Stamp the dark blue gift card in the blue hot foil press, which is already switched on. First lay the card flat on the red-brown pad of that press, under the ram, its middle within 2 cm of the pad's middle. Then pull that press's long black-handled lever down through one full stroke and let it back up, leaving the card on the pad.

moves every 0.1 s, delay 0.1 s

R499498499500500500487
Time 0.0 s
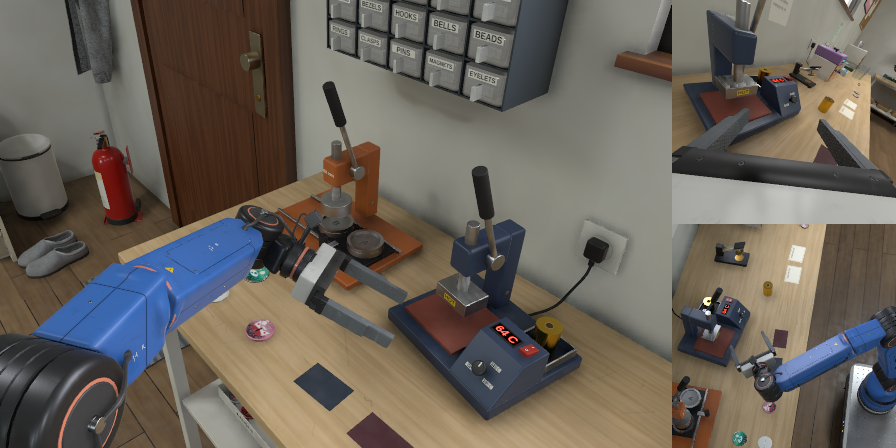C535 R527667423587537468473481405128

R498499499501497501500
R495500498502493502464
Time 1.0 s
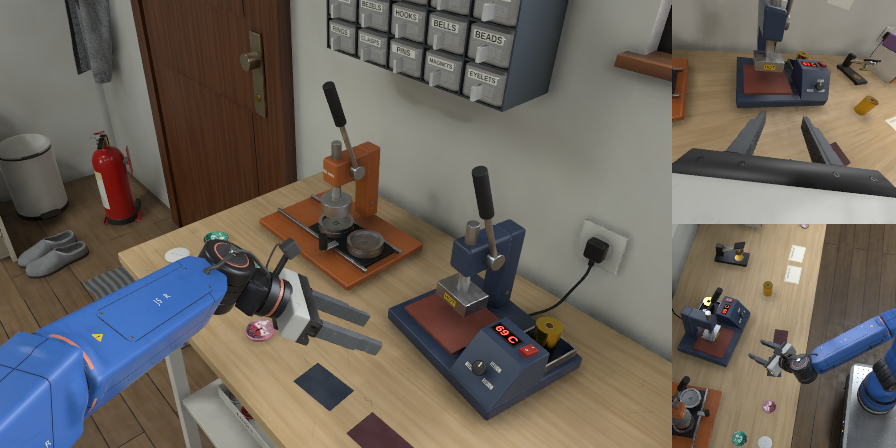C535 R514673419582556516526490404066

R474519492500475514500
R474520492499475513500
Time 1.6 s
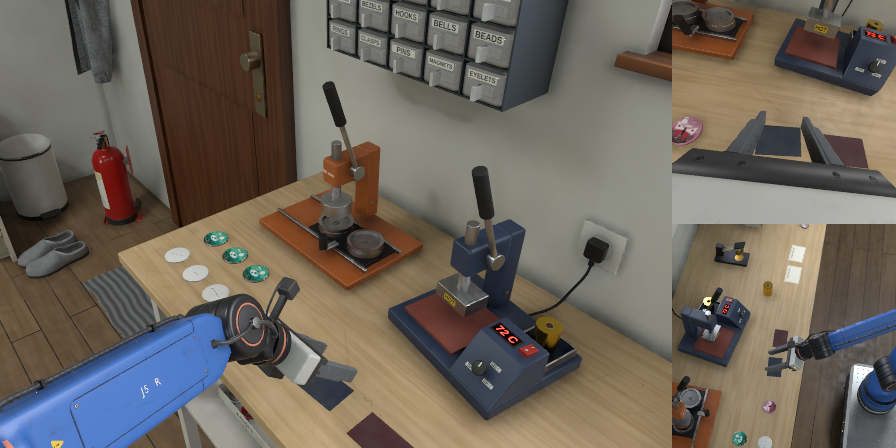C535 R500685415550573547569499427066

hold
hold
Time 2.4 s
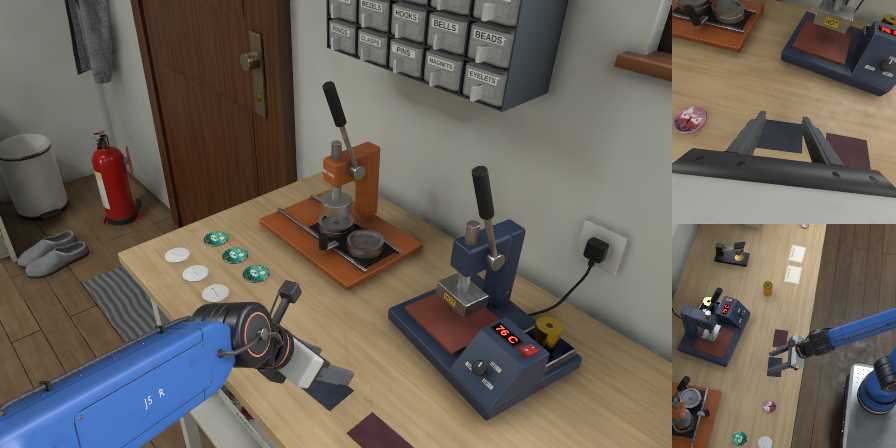C535 R499686414546575548572500430066

hold
R502503502
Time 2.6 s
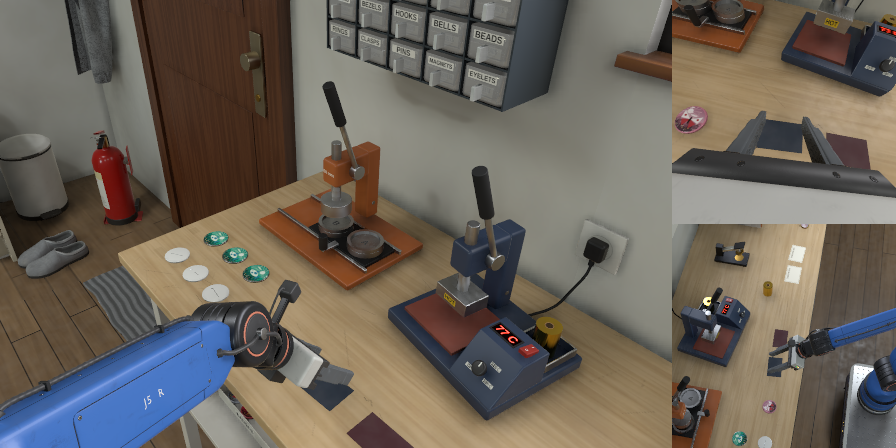C535 R499686414546575548572500430066

R504508505
R504511505501500499500
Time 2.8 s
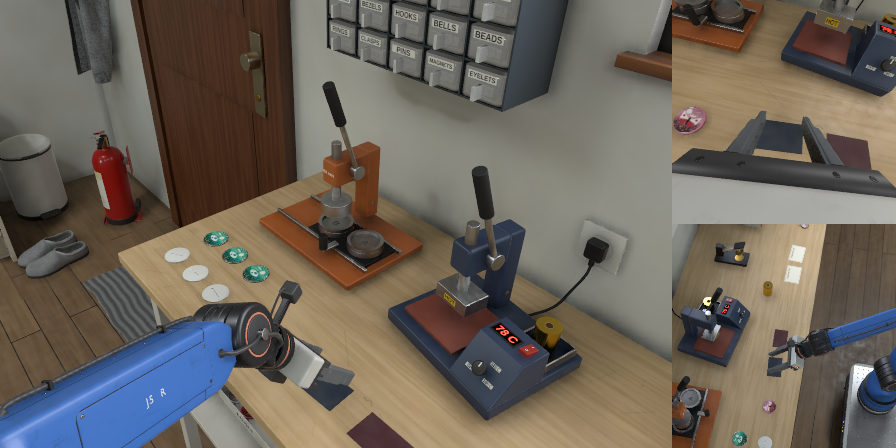C535 R499687415546575548572500430066

R503511503
R502510502
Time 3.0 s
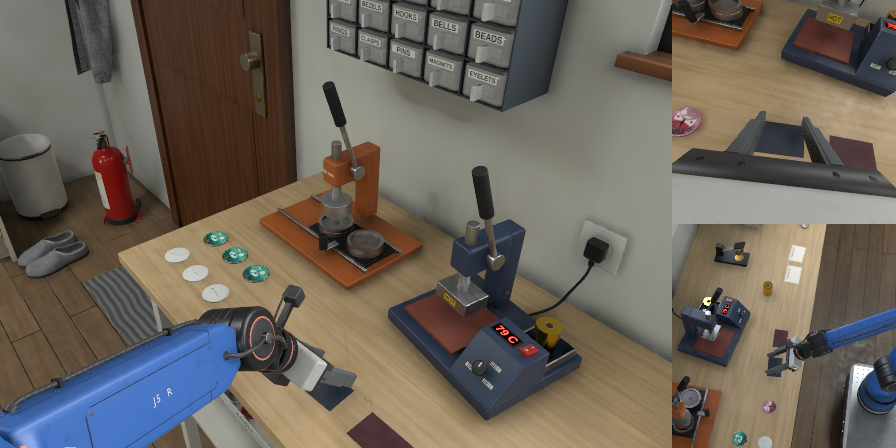C535 R500690416547574548572500430066

R499508500500501500500
R493503495
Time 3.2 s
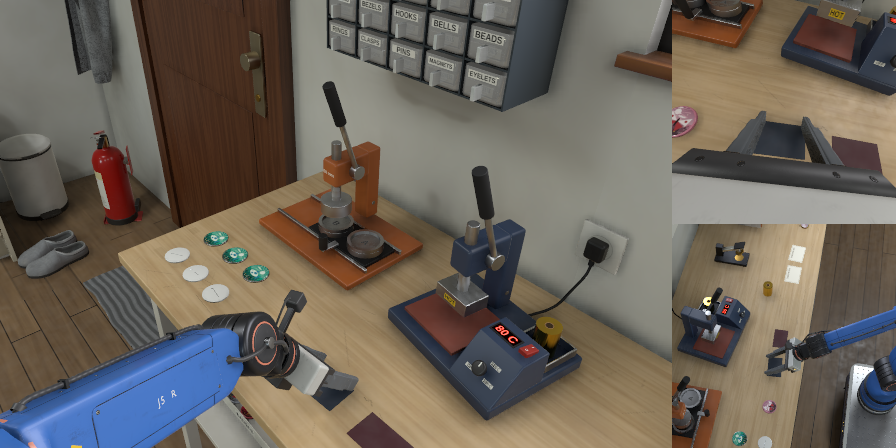C535 R501692416547574548572500430066

R486502489500502500500
R479502481499503501500
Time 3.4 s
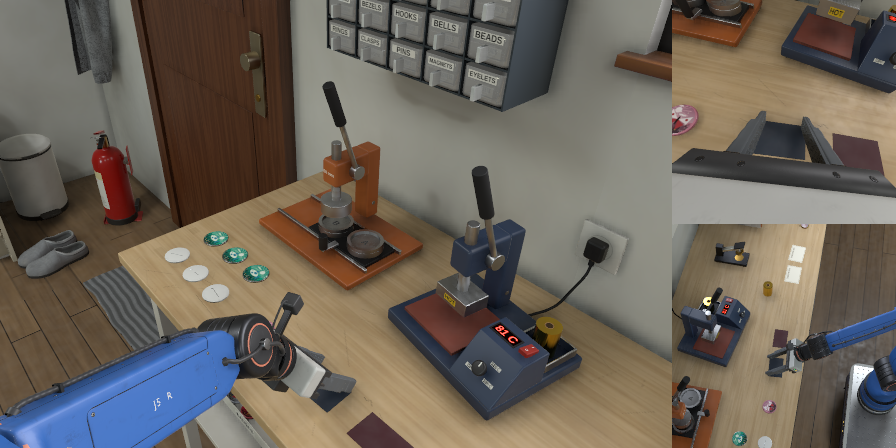C535 R499692415548573548571500430066

R473502476499504501500
R469502473499504501500
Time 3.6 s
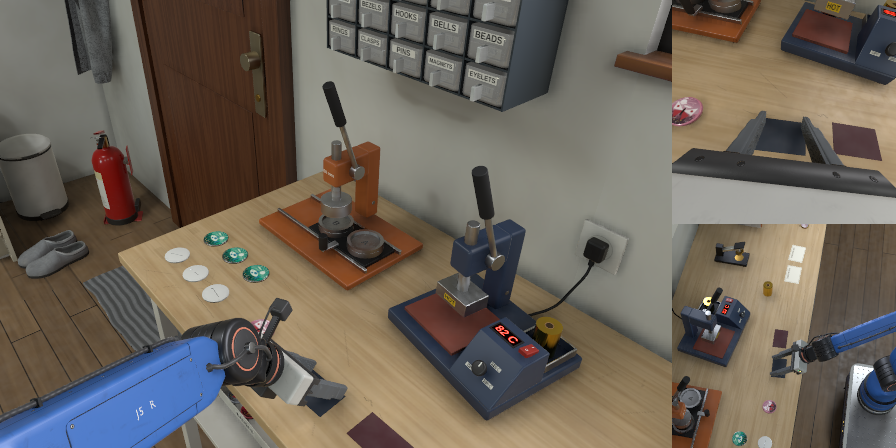C535 R495692411549573547569500428066

R468503473499505501500
R469502473499505502500
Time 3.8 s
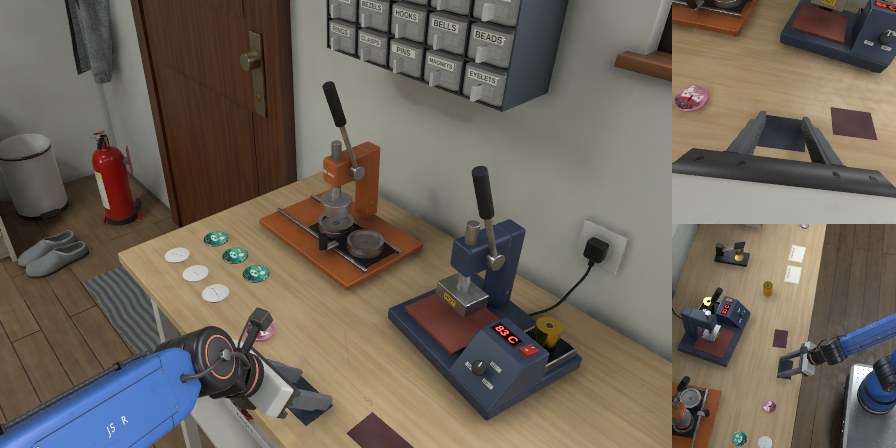C535 R489692405551573546567500426066

R471503474499504502500
R476503479499503501500
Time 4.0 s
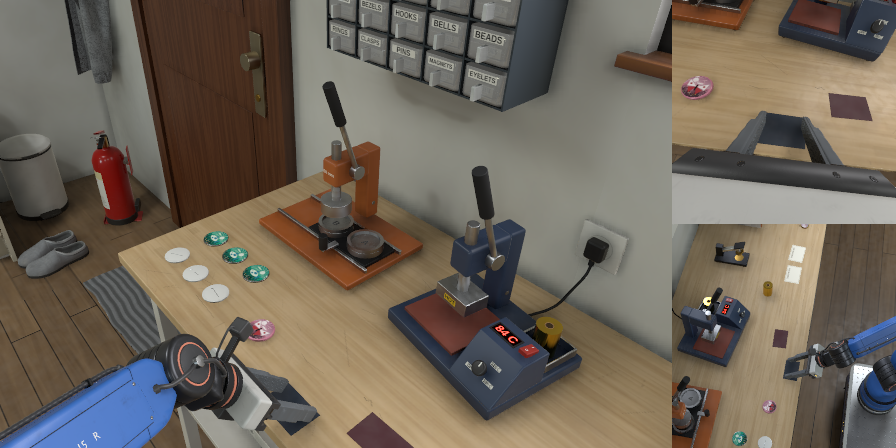C535 R483692400552573544564500424066

R482503485499503501500
R490503492
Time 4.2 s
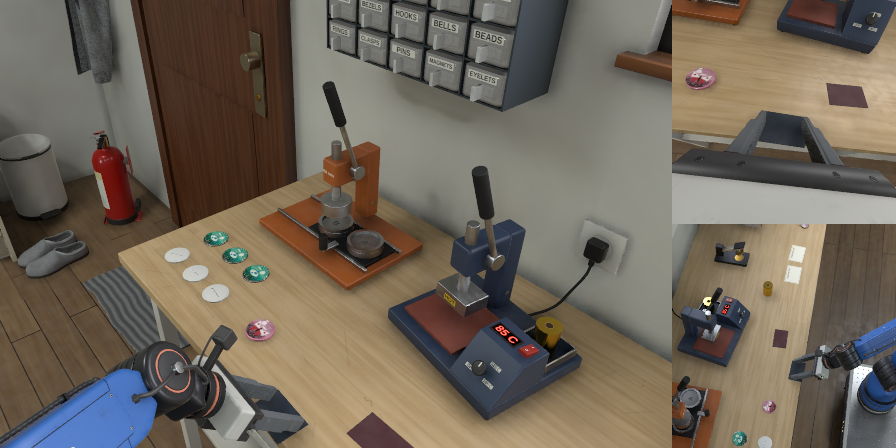C535 R479692396553573543563500422066

hold
hold
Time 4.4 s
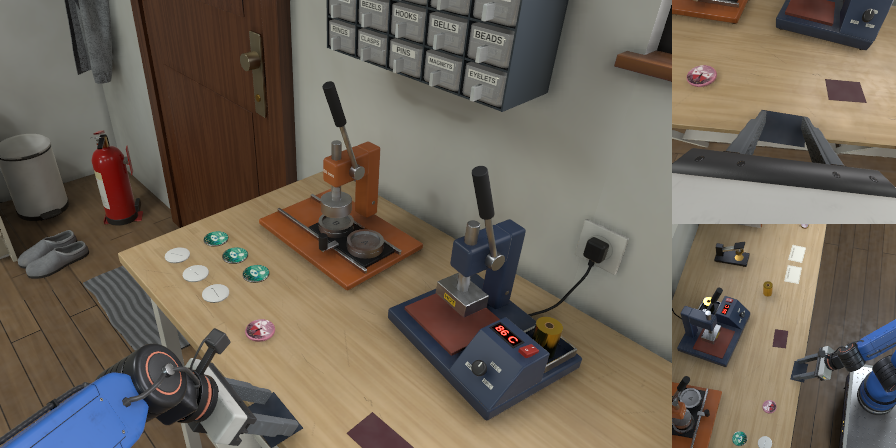C535 R477692395554573543562500422066

R498498499499500501540
R497494498499500501540
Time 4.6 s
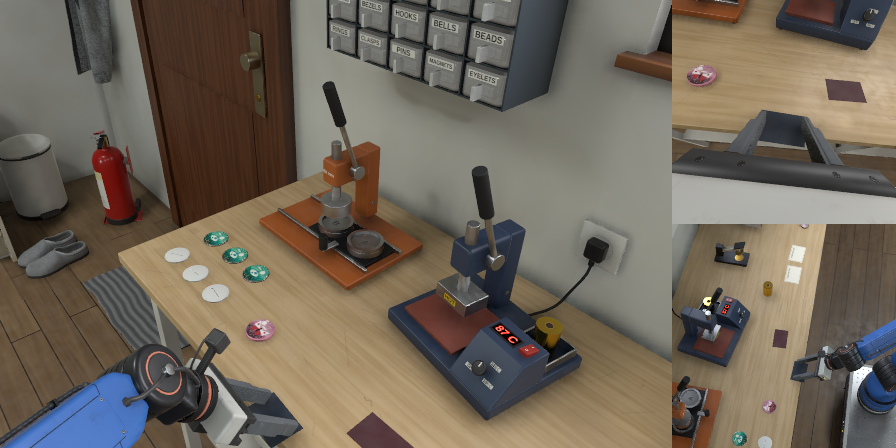C535 R477692395554573543562500422066

R494492496502500497540
R491493493506501493540
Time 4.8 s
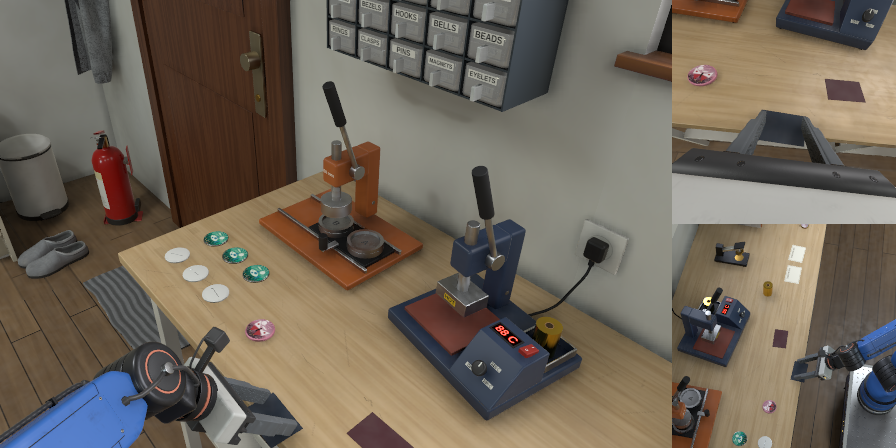C535 R477691394554573542562500422077

R489495491507501491515
R489497491507501491500
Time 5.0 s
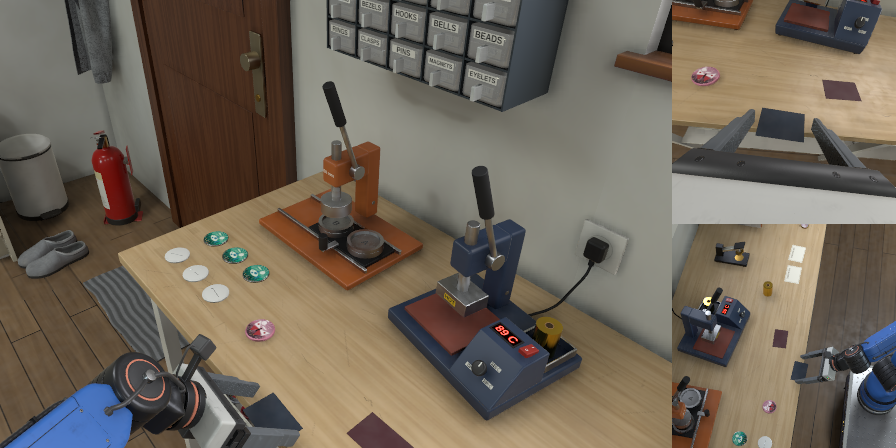C535 R475690393558567545561500421108

R491501494506501491500
R493504496506501493500
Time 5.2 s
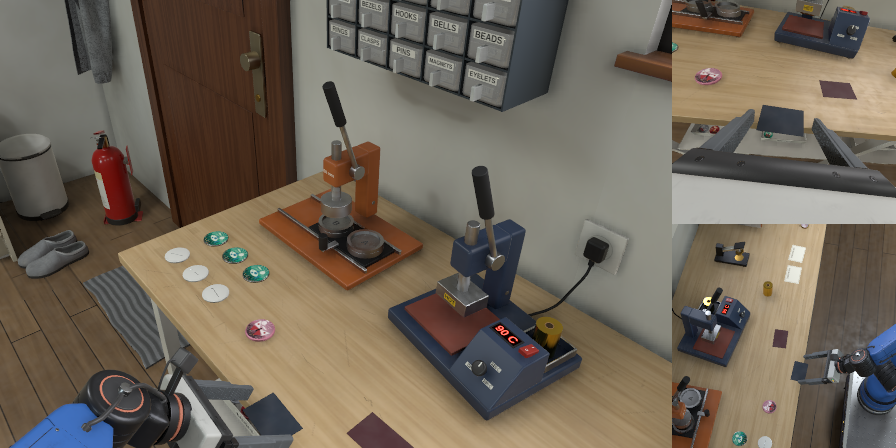C535 R473690391563561548561500421108

R496505498504500496500
R498505499
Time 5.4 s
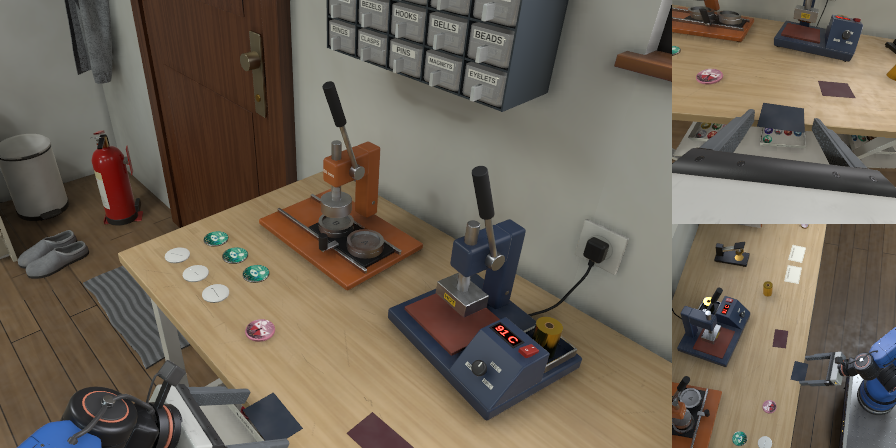C535 R472692390566556550560500420108

R499503500
hold
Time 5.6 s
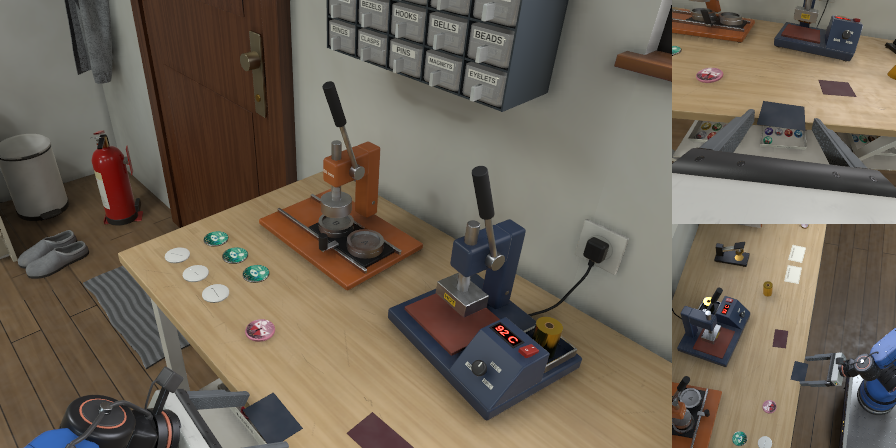C535 R471693390566556551561501421108

hold
R499499500500500500478
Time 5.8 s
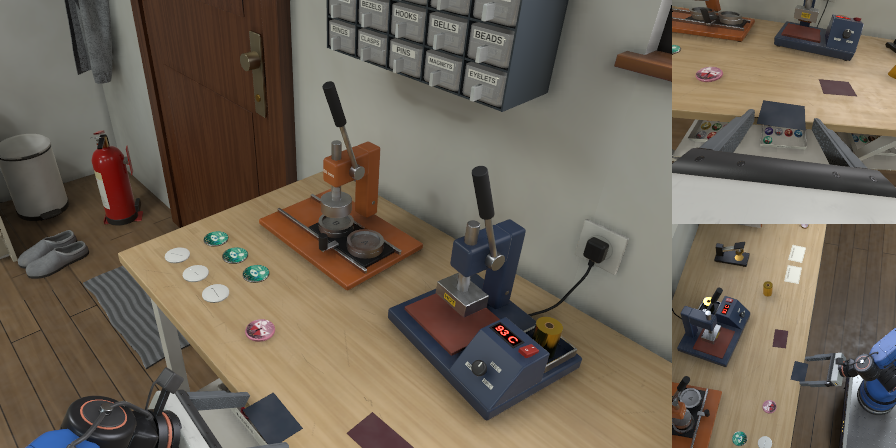C535 R472693390566556551561501421108

hold
hold
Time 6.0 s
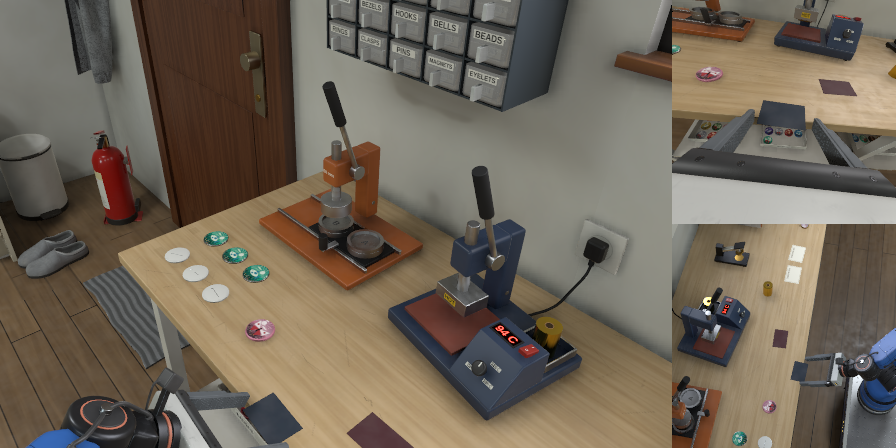C535 R472693390566556551561501421108

hold
hold
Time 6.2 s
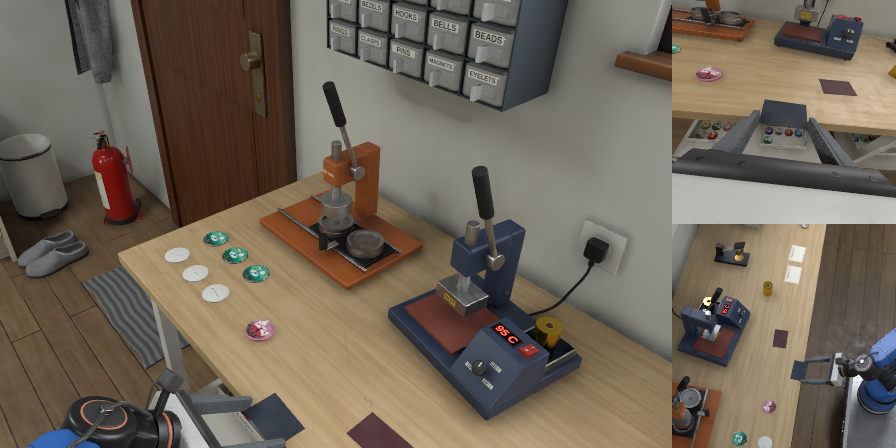C535 R472693390566556551561501421089

hold
hold
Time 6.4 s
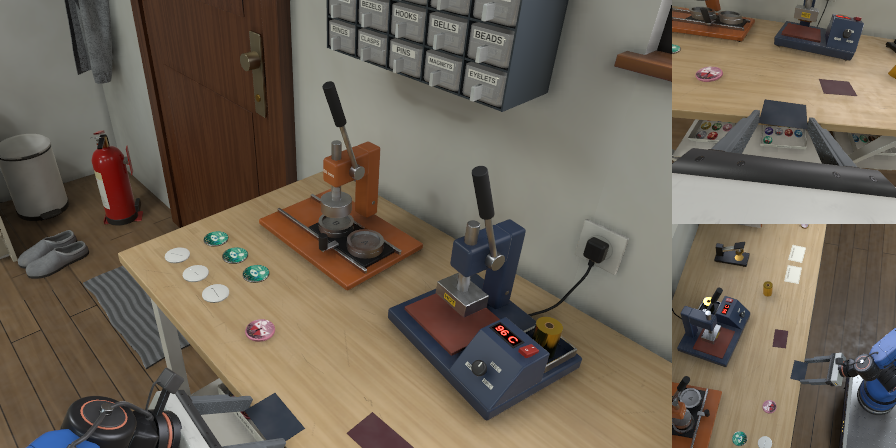C535 R472693390566556551561501421089

hold
R503487502
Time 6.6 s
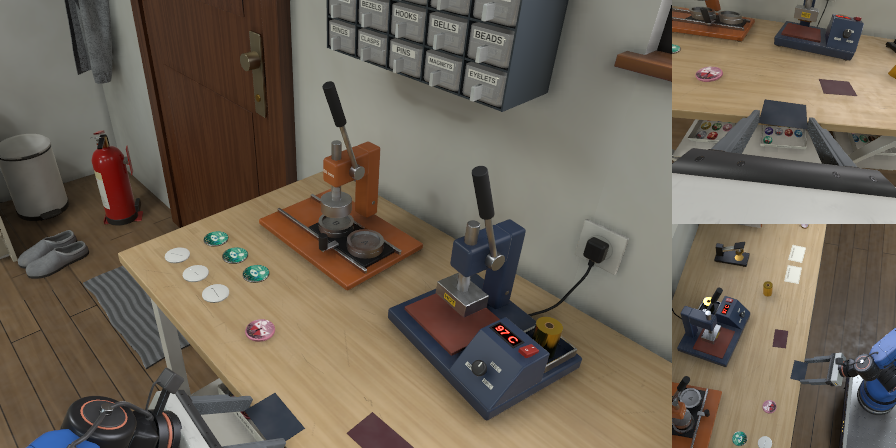C535 R472693390566556551561501421089

R509475506
R519469513500501500500
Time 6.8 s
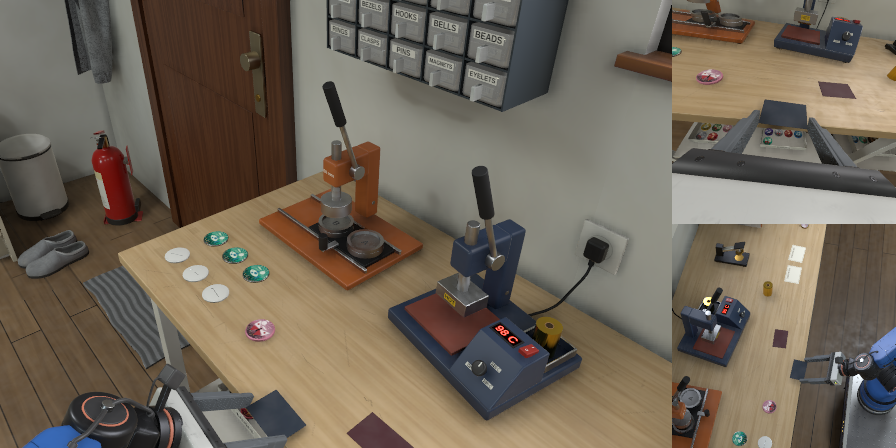C535 R473690391566556551561501421089

R528470519500502499500
R536477524500502499500
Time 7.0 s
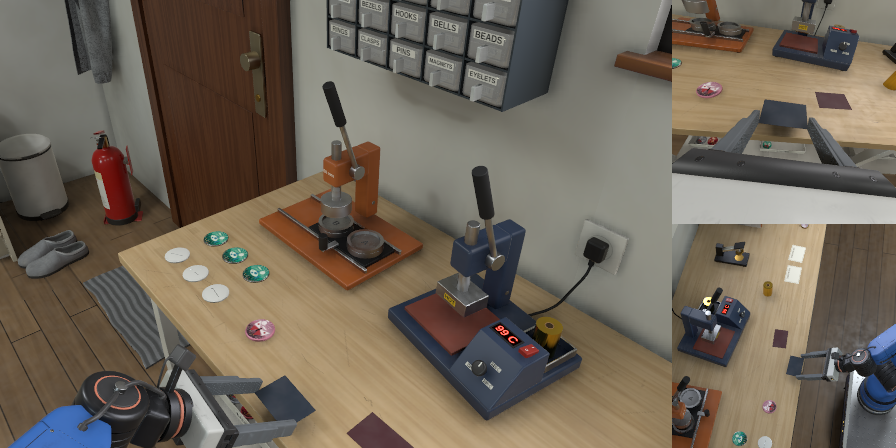C535 R477684394566556550560501420089

R541485526500503499500
R543492527500503499500
